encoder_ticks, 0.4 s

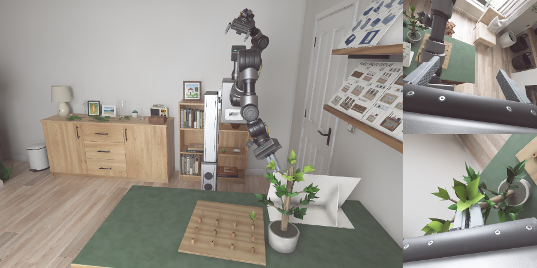R joints -3 130 -84 122 24 -32 35, 217 -767 1179, 41 -61 -68, -63 35 -69, 5. L joints 154 -7 -38 77 -59 43 158, 29 -176 1753, -32 -74 -59, -93 13 35, 110. Torso joints 913. Base. Camera -5 -1763 1627, -10 95 -29, 99 10 1
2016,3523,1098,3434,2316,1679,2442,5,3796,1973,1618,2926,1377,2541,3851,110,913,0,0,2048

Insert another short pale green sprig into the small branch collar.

1998,3503,1143,3428,2284,1654,2460,0,3796,1973,1619,2926,1377,2541,3851,110,913,0,0,2048
